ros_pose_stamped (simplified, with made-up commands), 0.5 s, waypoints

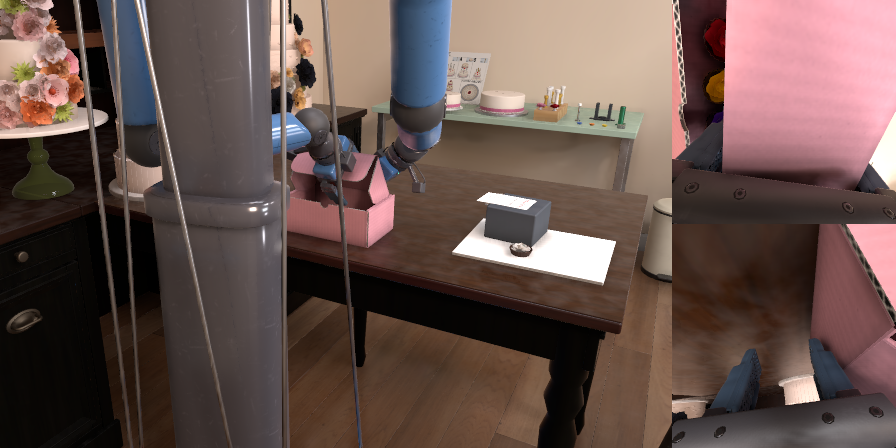R 595 -43 862, 16 65 -74, -97 24 0, 54. L 491 -29 922, 71 -18 -68, 66 -17 74, 94. Base. Camera -796 -325 1313, 91 23 -35, 25 -97 1
right_pose: {position: {x: 0.5945, y: -0.0429, z: 0.8624}, orientation: {x: -0.574, y: 0.736, z: 0.221, w: 0.283}}
right_gripper: {position: 0.0539}
left_pose: {position: {x: 0.4908, y: -0.0290, z: 0.9221}, orientation: {x: 0.724, y: 0.561, z: 0.248, w: 0.316}}
left_gripper: {position: 0.0938}
base: {forward: 0.0000, left: 0.0000, turn_left: 0.000}

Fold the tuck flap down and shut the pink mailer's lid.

right_pose: {position: {x: 0.5941, y: -0.0425, z: 0.8617}, orientation: {x: -0.572, y: 0.738, z: 0.220, w: 0.284}}
right_gripper: {position: 0.0545}
left_pose: {position: {x: 0.4670, y: -0.0228, z: 0.9476}, orientation: {x: 0.721, y: 0.559, z: 0.253, w: 0.322}}
left_gripper: {position: 0.0936}
base: {forward: -0.0001, left: 0.0001, turn_left: 0.000}
